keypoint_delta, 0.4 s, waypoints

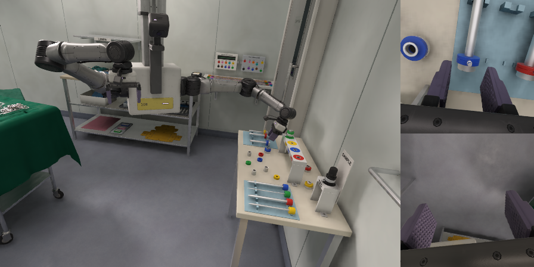R -272 280 850, 0 100 0, -94 0 -33, 94. L 483 595 1269, -35 93 6, 16 0 99, 42. Base. Camera 1464, 3 43 90, 100 -7 0

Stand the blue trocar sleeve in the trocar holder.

R500500500 L501545502500501501500501501 B500500500
